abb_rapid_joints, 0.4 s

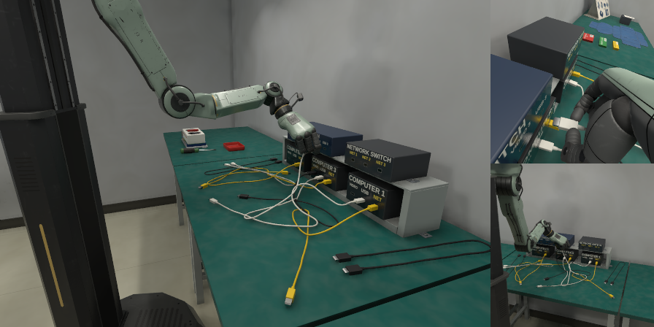R joints -21 20 78 -40 -83 106, 693 92 945, 38 9 -92, 23 -97 0, 2, tips 20 42 128, 24 71 130, 8 55 76, -14 52 67. Torso joints 794. Base. Camera 392 -838 1211, 6 95 -30, 100 -7 -2
MoveAbsJ [-21.3,19.7,78.2,-40.2,-83.1,105.7], vmax, fine, tool0;
g_MoveTo 2.1;
Set_thumb [20.2,41.6,128.1];
Set_index [24.1,70.9,130.3];
Set_middle [8.2,54.6,75.5];
Set_ring [-13.5,52.3,66.9];
Set_torso [794.2];
Set_base [0.0,0.0,0.0];

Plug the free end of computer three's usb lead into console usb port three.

MoveAbsJ [-21.0,23.6,73.9,-38.5,-86.9,108.2], vmax, fine, tool0;
g_MoveTo 0.0;
Set_thumb [21.7,49.4,124.9];
Set_index [25.4,62.8,126.1];
Set_middle [8.2,54.6,75.2];
Set_ring [-13.4,52.3,67.0];
